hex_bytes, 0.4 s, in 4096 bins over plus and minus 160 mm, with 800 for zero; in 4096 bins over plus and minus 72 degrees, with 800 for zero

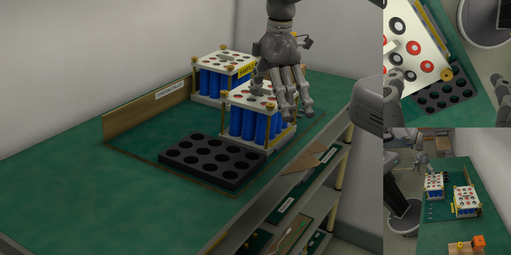R 211 444 1038, -1 100 0, 37 0 -93, 152, tips 0 -88 178, 30 122 159, 0 88 178, -30 120 161. Base. Camera 623, 1 45 89, 100 -2 0

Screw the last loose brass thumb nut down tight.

7FD7FF7788008007F91AB80089A7F580080E7F280075A8038008087F2800800800
